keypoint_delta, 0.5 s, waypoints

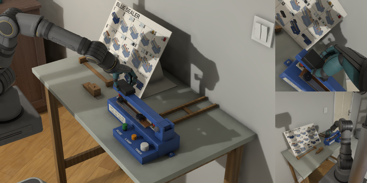R -52 894 1438, 5 100 2, 83 -6 55, 38, tips 15 14 104, 18 65 105, 3 65 105. Base. Camera 1018, 0 54 84, 100 0 0

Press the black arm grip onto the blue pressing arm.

R498503498512499507488500491t499528492i498482496m500490497 B500500500
